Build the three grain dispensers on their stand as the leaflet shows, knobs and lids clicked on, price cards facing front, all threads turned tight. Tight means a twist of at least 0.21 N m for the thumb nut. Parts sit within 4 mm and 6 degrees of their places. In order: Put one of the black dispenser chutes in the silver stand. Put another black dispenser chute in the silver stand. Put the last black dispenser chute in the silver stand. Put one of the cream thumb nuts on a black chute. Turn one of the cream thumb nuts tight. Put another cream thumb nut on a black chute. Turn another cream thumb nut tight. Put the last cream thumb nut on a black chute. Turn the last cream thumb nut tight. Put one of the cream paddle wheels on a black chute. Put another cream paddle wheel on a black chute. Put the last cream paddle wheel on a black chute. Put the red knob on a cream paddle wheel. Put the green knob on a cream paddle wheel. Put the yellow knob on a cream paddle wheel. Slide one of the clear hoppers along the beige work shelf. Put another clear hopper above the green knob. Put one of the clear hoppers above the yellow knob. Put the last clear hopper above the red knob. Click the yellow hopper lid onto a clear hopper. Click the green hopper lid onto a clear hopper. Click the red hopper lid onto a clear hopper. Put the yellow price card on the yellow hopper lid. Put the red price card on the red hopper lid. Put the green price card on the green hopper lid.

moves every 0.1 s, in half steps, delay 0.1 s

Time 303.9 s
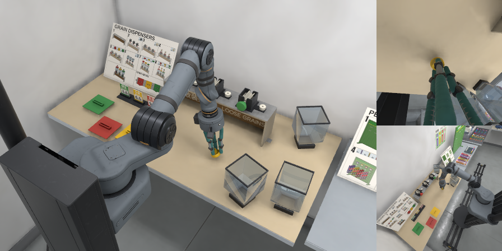C543 R529773506519598492579489560024e505646493

R486492510479500448500e397550541
R482494515475500438500
R480496515473500435500
R480502513475498436500
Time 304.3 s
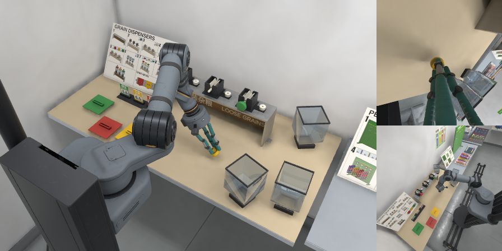C543 R527772507551583477573473562024e485656502

R484508510477498438500
R487518506479498448500
R491528503484500461500
R494526499491498476500
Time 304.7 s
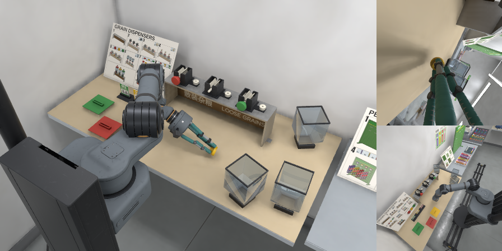C543 R523774510579549464558457569024e465684511

R496512497497498491500
R500502500500498498500
hold
hold
